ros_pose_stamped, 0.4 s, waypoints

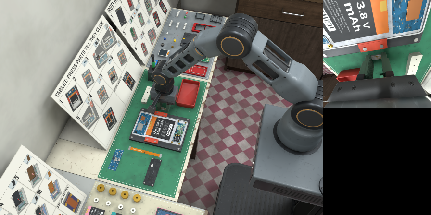R 546 -66 15, 0 0 -100, 100 1 0, 23. Base. Camera 294 742 1121, 19 -57 -80, -96 -30 -1
pose: {position: {x: 0.5462, y: -0.0663, z: 0.0148}, orientation: {x: -0.703, y: -0.711, z: -0.001, w: 0.001}}
gripper: {position: 0.0230}
base: {forward: 0.0000, left: 0.0000, turn_left: 0.000}

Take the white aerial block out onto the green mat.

pose: {position: {x: 0.5462, y: -0.0662, z: 0.0138}, orientation: {x: -0.703, y: -0.711, z: -0.002, w: 0.002}}
gripper: {position: 0.0380}
base: {forward: 0.0001, left: 0.0000, turn_left: 0.000}
